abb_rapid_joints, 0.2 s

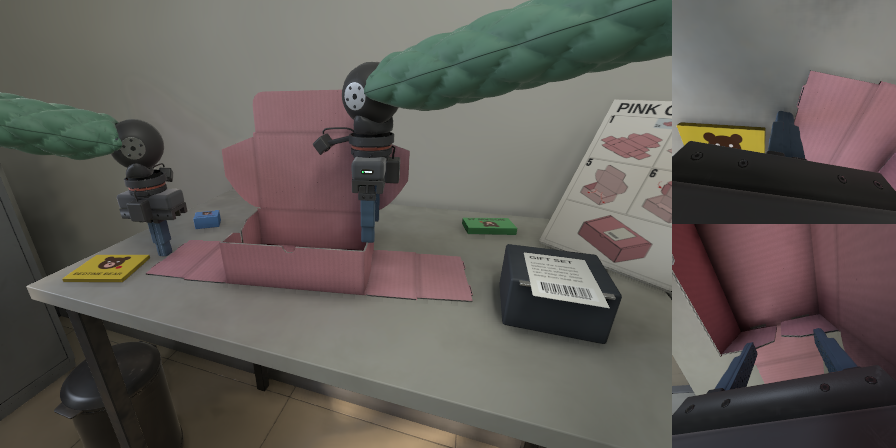R joints 93 37 -105 103 88 -76 -29, 768 -111 88, 1 0 -100, 100 9 1, 77. L joints 86 55 -105 107 82 -72 58, 730 302 12, 0 -2 -100, 9 -100 2, 0. Torso joints 659. Base. Camera 224 -214 321, 88 27 -39, 28 -96 -3
T_ROB_R: MoveAbsJ [92.6,37.0,-105.0,102.7,88.1,-75.9,-29.1], vmax, fine, tool0;
T_ROB_R: g_MoveTo 76.5;
T_ROB_L: MoveAbsJ [85.7,55.0,-104.7,106.8,82.3,-72.2,58.1], vmax, fine, tool0;
T_ROB_L: g_MoveTo 0.0;
Set_torso [658.5];
Set_base [0.0,0.0,0.0];

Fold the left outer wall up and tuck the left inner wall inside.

T_ROB_R: MoveAbsJ [91.8,36.8,-105.4,102.5,87.9,-75.3,-29.2], vmax, fine, tool0;
T_ROB_R: g_MoveTo 77.5;
T_ROB_L: MoveAbsJ [85.4,54.3,-104.5,106.6,82.2,-72.0,58.6], vmax, fine, tool0;
Set_torso [657.0];
